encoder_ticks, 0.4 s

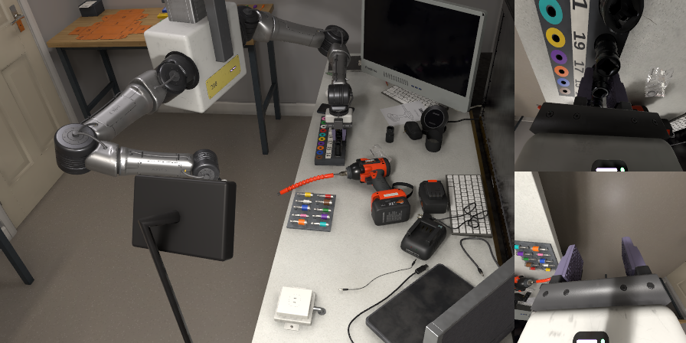R joints 35 94 -56 130 79 -71 96, 310 -441 169, 0 0 -100, -84 -55 0, 64. L joints 60 43 -86 111 64 -83 -2, 437 178 68, 0 0 -100, 95 32 0, 24. Torso joints 412. Base. Camera 993 -1182 1091, -45 64 -62, 86 49 -12
2441,3122,1410,3530,2944,1237,3138,64,2733,2539,1072,3316,2774,1104,2020,24,412,0,0,2048

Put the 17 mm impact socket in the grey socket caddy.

2441,3122,1410,3530,2944,1237,3138,64,2732,2540,1072,3316,2774,1105,2020,36,412,0,0,2048
